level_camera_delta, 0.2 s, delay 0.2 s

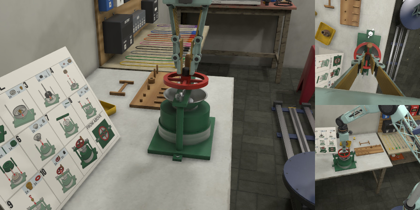R 76 295 878, 0 100 0, 98 0 -21, 21. Camera 517, 0 43 90, 100 1 0

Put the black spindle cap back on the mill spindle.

R500517500500500500479
